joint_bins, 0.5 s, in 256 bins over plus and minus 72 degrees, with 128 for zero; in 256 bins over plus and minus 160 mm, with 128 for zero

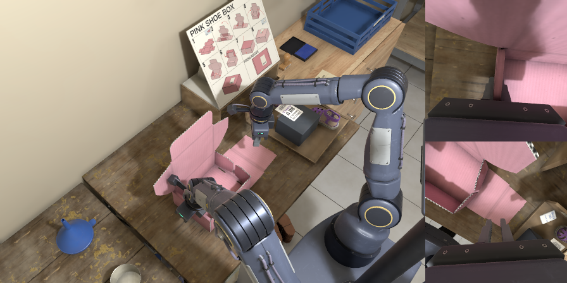R joints -15 26 -4 93 -20 66 -23, 474 -170 129, 0 0 -100, 69 -73 0, 19. L joints -27 36 -18 108 -30 27 39, 496 130 21, 29 1 -96, 5 -100 0, 9. Torso joints 488. Base. Camera 81 467 1124, 40 -43 -81, -73 -68 0

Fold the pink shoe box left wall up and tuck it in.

127 134 111 130 126 117 177 0 132 126 128 129 128 127 124 0 128 128 128 128
